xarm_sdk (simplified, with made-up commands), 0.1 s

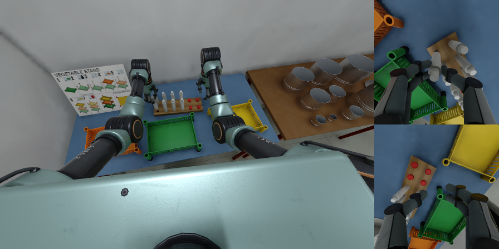R 596 -155 217, -1 0 -100, -87 -50 0, 36, tips 0 -27 145, 12 26 147, -12 26 147. L 632 150 164, 0 0 -100, 85 -53 0, 13, tips 0 15 144, 12 -17 145, -12 -15 145. Base. Camera 118 -7 794, 45 -5 -89, -11 -99 0
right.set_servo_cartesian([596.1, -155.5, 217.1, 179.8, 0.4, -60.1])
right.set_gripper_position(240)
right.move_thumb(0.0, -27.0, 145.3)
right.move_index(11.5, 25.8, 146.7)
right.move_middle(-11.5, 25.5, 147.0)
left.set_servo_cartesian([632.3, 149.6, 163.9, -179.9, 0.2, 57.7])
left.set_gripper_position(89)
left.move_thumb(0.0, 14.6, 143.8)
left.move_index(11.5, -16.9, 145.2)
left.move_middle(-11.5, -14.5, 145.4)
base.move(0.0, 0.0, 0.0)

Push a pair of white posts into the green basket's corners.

right.set_servo_cartesian([596.2, -155.4, 217.0, 179.8, 0.4, -60.1])
right.move_thumb(0.0, -26.9, 146.1)
right.move_index(11.5, 26.2, 147.0)
right.move_middle(-11.5, 25.9, 147.0)
left.set_servo_cartesian([632.5, 149.7, 163.8, -179.8, 0.2, 57.7])
left.set_gripper_position(0)
left.move_thumb(0.0, -12.2, 128.9)
left.move_index(11.5, 5.8, 135.4)
left.move_middle(-11.5, 6.7, 135.5)
base.move(0.5, 0.5, 0.1)
